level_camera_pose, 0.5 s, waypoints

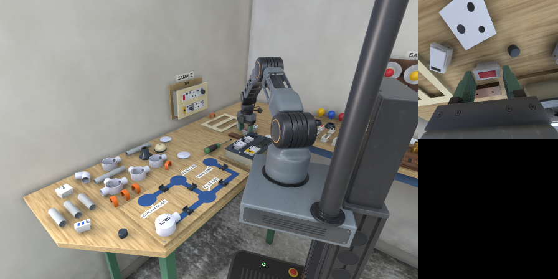R 207 593 1259, 0 100 1, 70 0 -71, 54. Base. Camera 626, 0 46 89, 100 0 0
R552648565500600501570500429054 B500500500

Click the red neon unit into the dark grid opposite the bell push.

R552648565500600501570500429032
